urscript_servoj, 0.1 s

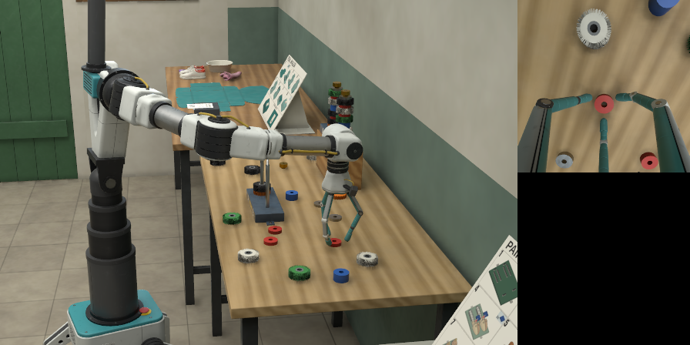R joints 80 76 -83 70 -91 82 21, 517 -581 23, 0 0 -100, -88 47 0, 54, tips 0 -33 200, 29 17 200, -30 17 200. Torso joints 304. Base. Camera -484 -2219 917, 40 85 -34, 91 -42 0
servoj([1.4019, 1.3331, -1.4544, 1.2215, -1.5911, 1.4361, 0.3743])
rq_move(176)
set_thumb([0.000, -0.033, 0.200])
set_index([0.029, 0.017, 0.200])
set_middle([-0.030, 0.017, 0.200])
set_torso([0.304])
set_base([0.000, 0.000, 0.0000])

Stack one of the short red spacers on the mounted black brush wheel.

servoj([1.3841, 1.3303, -1.4593, 1.2188, -1.5880, 1.4116, 0.3749])
rq_move(184)
set_thumb([0.000, -0.032, 0.200])
set_index([0.028, 0.016, 0.200])
set_middle([-0.028, 0.016, 0.200])
set_base([0.000, 0.000, 0.0002])
